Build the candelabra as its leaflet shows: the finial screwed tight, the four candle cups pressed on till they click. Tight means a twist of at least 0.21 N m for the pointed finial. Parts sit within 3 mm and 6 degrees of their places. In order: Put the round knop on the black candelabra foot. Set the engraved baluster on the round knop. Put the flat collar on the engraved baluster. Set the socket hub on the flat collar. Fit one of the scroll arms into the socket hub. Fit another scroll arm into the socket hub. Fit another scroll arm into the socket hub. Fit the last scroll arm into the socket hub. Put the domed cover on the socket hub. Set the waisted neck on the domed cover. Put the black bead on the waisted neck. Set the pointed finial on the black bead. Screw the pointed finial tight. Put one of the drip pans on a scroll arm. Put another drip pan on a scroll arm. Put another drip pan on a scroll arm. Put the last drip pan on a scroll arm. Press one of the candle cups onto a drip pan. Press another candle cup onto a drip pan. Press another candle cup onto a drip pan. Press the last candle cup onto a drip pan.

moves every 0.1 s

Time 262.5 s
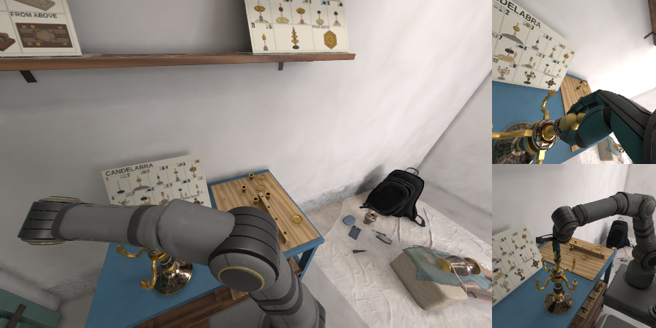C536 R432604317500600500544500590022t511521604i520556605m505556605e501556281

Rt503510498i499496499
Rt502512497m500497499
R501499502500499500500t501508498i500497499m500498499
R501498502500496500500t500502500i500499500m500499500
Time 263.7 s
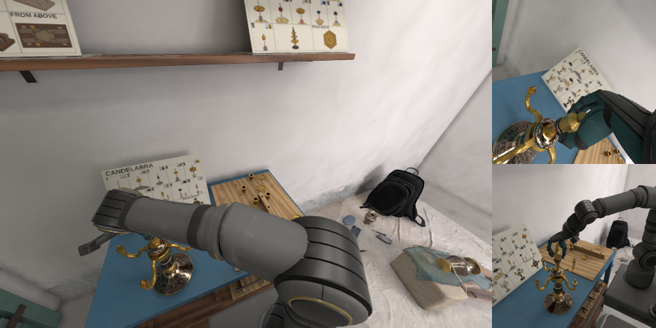C536 R429606317502600499441502581029t512517605i520559605m505560605e519552272

R500497501500430502500m500501500
R500498502500432502500
R500498502500432502500
R499498502500430503500
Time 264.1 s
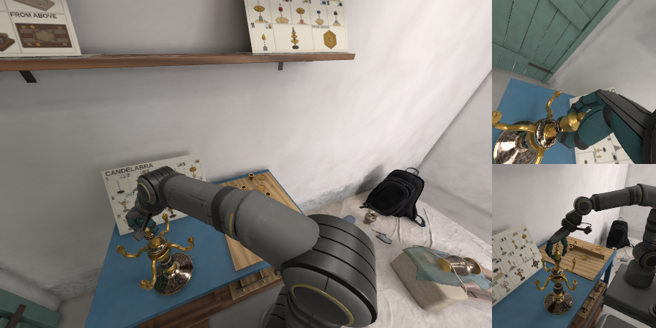C536 R430605317503600500403503522030t513517605i520560605m505560605e522551272

R499498501499428503500
R499498501499426503500
R499498501499425502500
R499498500499424502500
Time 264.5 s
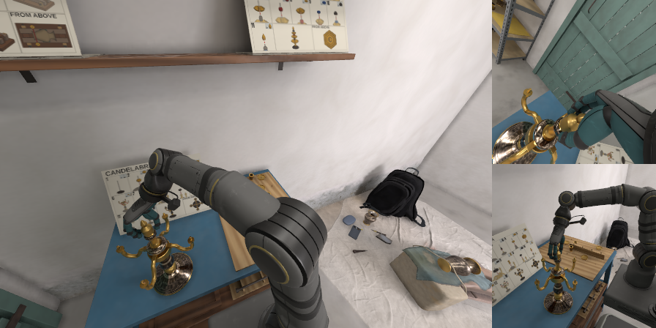C536 R429605317501600501414502449030t513517605i520560605m505560605e511553281

R500499500499426501500e447528541
R501500500498442501500
R501500500498464500500
hold
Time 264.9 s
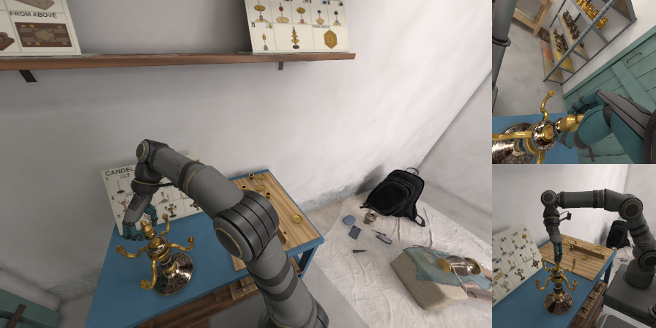C536 R429605317500600500457500410030t513517605i520560605m505560605e499560292

hold
R501500501
hold
Rt500502500i500499500m500499500
R501500501500502500500t500506500i500495500m500496500
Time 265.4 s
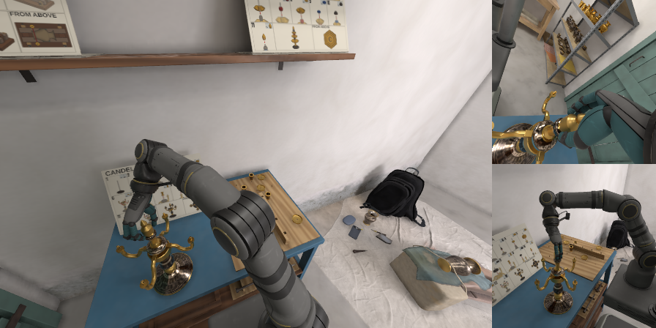C536 R429605317500600500459500409029t513518605i520560605m505560605e497561293

R501499500500507500500
R501499500500524500500t500504499i500499500m500499500
R500499500500544500500t501507498i500498499m500498499
R500499500500560500500t501511497i499497499m500496499
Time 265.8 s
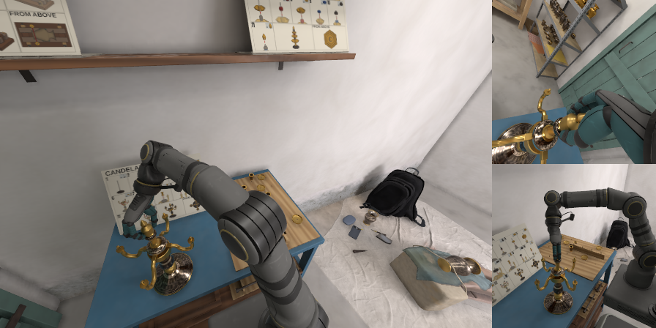C536 R429605317501600500437500423023t512521604i520557605m505558605e501559290

R501499500500569500500i499496499
R501499500500573501500i499496499m500496499
R501499501500574501500t502510498
R501499501501573501500t503510498
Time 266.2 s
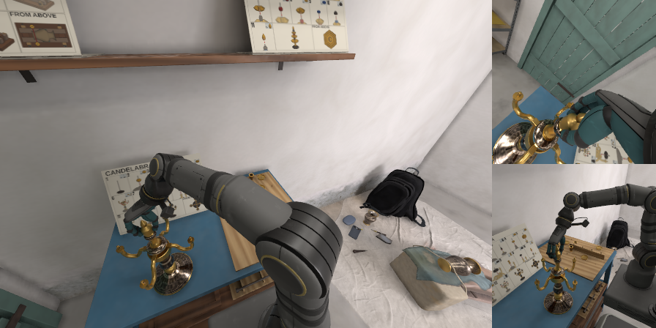C536 R429605317501600500401501487022t512522604i520557605m505557605e515552278

R501499501501571501500
R500499501501569501500i499495499
R500499501501568501500
R500499501501569501500
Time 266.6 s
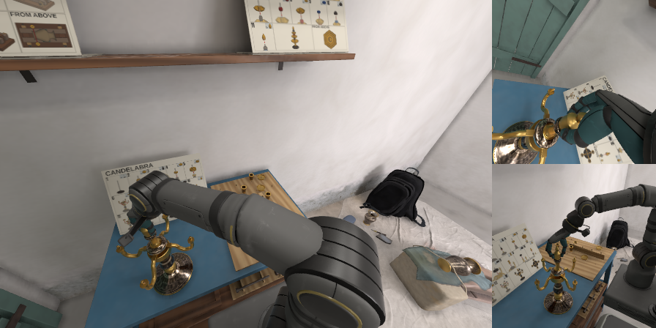C536 R430605317502600498418502557022t513523604i520558605m505557605e522551272

R500499501502571501500
R500499502502573501500
R500498502503574501500
R500498503502575501500
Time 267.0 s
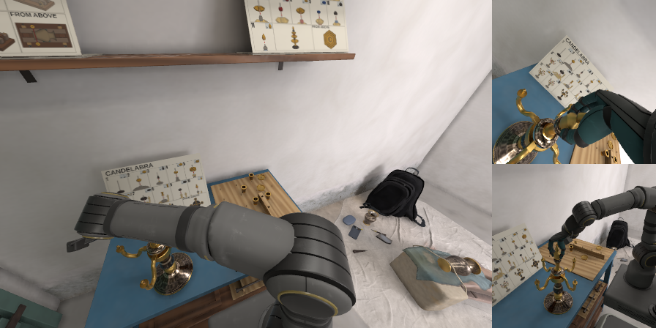C536 R430605317500600498478502598022t513523604i520557605m505557605e516552274

R501498502502575500500
R501499502502566500500
R502499502502545499500
R502499502
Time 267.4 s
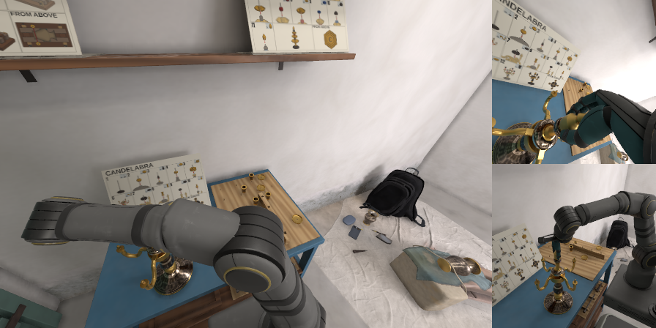C536 R432603317499600500541501591022t512522604i520557605m505557605e503555280

hold
hold
hold
hold
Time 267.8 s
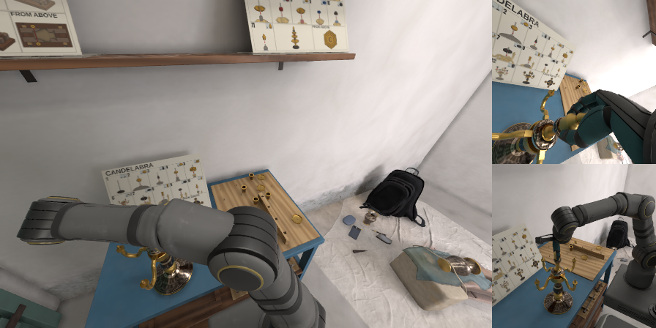C536 R432604317500600500545500589022t512522604i520557605m505556605e501556281

R501499502500497500500t501506499i500498500m500498500
R501499502500491500500t500501500i500499500m500499500
R501499502500473500500t500499500i500501500m500501500
R501499502500453500500t500499500i500502500m500502500
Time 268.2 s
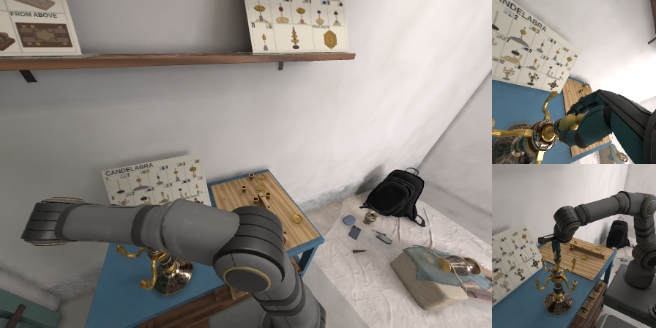C536 R432603318500600500532500595024t513520605i520557605m505557605e503555280

R501499501500437500500t500499500i500503500m500503500
R501499501500429500500t500499500i500502500
R501499500500426500500
R501499500500426500500
